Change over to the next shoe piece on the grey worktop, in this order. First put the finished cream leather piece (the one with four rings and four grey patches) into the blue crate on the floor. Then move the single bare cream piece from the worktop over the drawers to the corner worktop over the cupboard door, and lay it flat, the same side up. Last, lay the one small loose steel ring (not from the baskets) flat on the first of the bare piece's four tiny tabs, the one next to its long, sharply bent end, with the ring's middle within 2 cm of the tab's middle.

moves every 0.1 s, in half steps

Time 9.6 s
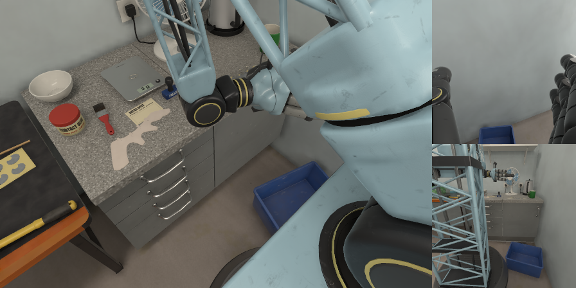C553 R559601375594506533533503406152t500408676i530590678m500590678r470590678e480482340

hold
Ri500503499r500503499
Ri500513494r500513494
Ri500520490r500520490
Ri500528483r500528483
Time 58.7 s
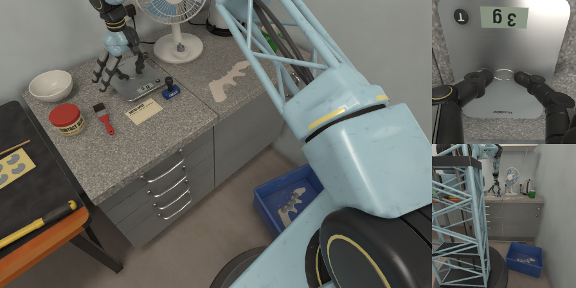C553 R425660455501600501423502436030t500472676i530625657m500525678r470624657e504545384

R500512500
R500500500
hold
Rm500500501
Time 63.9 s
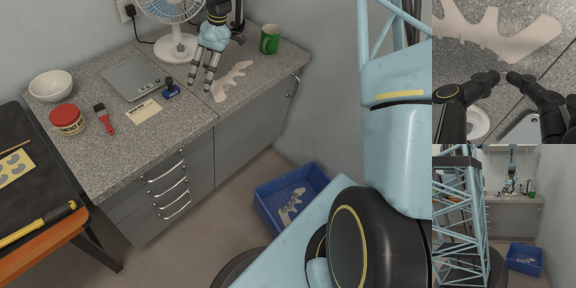C553 R499653452491600503459499409007t500482675i530613666m500513677r470612666e558510379

R513564501497496479500
R504548498499498489500
R500524500
R503512500
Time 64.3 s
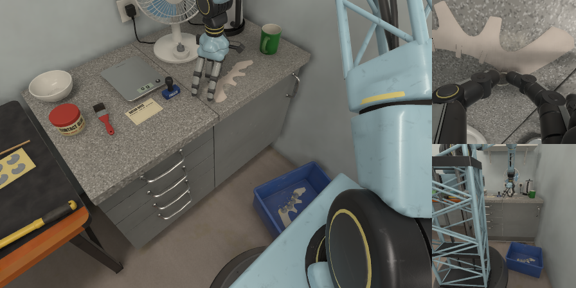C553 R501663452501600501461501408007t500482675i530613666m500513677r470612666e551516383

hold
hold
hold
R503498497
R508498494t500501500r500501499
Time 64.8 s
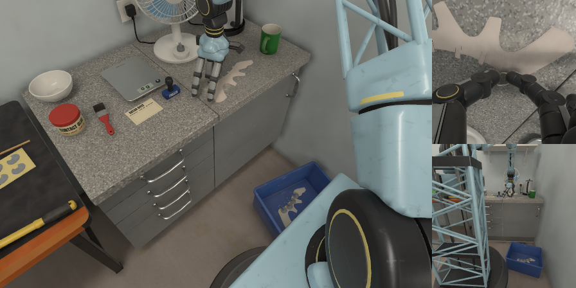C553 R501663452501600501461501408007t500482675i530613666m500513677r470612666e550516383

R512498492i500501499r500502499
R511500494i500502499
R507500495r500502499
Ri500502499m500500501r500502499
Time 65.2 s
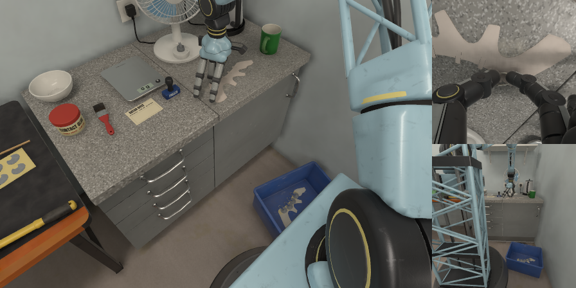C553 R503663451501600501461502408007t500482675i530616664m500513677r470615665e552515382

Ri500501499m500501500
Ri500501499r500501499
Rm500499499r500503498
Rt500499500i500502499m500501500
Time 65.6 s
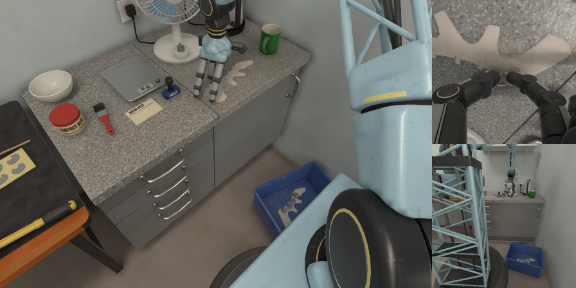C553 R503663451501600501461501408007t500483675i530617664m500513677r470618663e552515382

Rt500493501i500504497m500507501r500505496
Rt500487501i500506495m500515501r500505495
Rt500486501i500505495m500516501r500505495
Rt500490500i500505496m500511500
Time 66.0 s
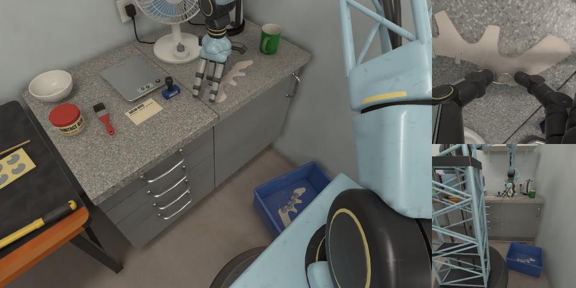C553 R503663451501600501461501408033t500471676i530620661m500527678r470623658e552515382

Ri500505496
Ri500505496
hold
hold
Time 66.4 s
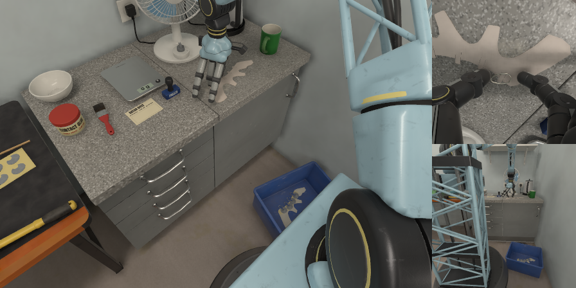C553 R503663451501600501461501408039t500468676i530624657m500530678r470625657e552515382

R500498500
R500488500
R500470500500500503500
R501446498505500510500
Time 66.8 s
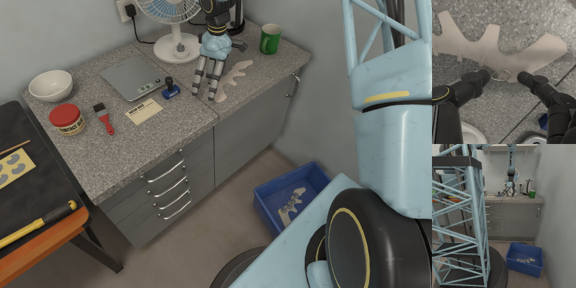C553 R503660451500600501461501408039t500468676i530625657m500530678r470625656e552513381

R507424495513500522500
R510416482516500530500
R515424465518500534500e589428438
R515436452518498531500e591438436
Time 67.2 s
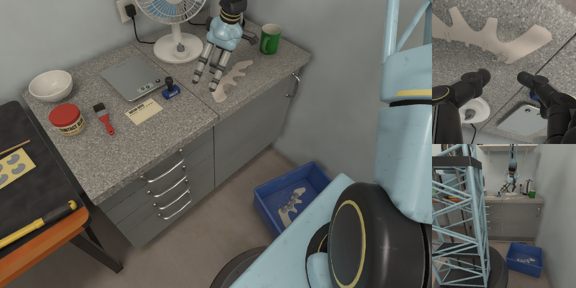C553 R505646448483598511461504408039t500468676i530625657m500530678r470625656e566500371

R518448446516498530500e594452439
R520456443515500529500e600468444
R520464443513500527500e603480447
R518466444513498527500e606492449
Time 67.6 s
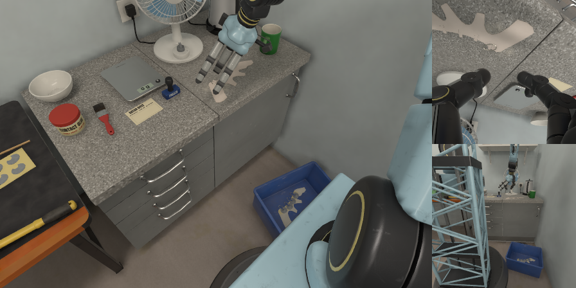C553 R508636436464590523460507409039t500468676i530625657m500530678r470625656e583491359

R519468445512498526500e610502450
R519468448512498526500
R514472454511500523500
R512478462510500519500
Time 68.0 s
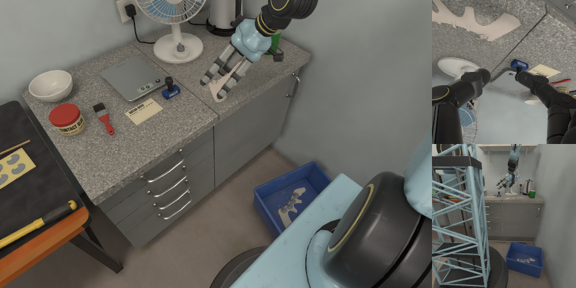C553 R511630427451582529459508409039t500468676i530625657m500530678r470625656e602491350

R506488476505498512500
R504494490
hold
hold
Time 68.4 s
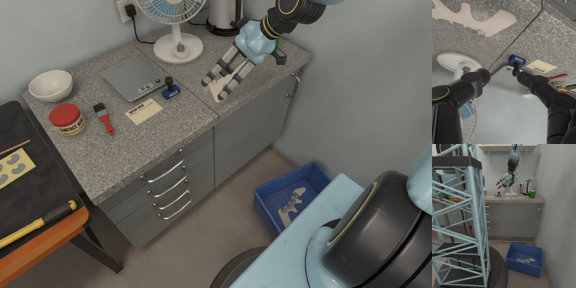C553 R511628424447579531459508409039t500468676i530625657m500530678r470625656e609493347

hold
hold
hold
hold
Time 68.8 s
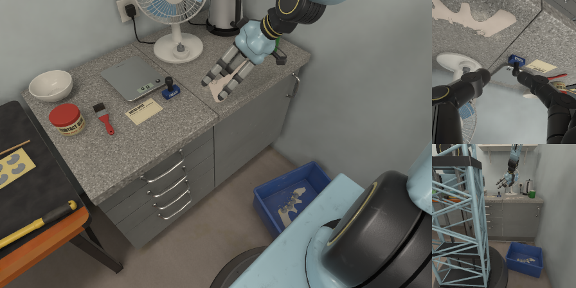C553 R511628424447579530459508409039t500468676i530625657m500530678r470625656e610494347

hold
hold
hold
hold
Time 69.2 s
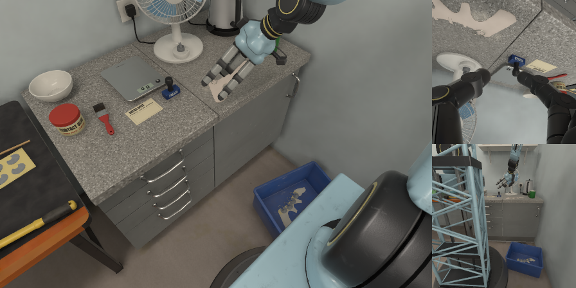C553 R511628424447579530459508409039t500468676i530625657m500530678r470625656e610494347

done
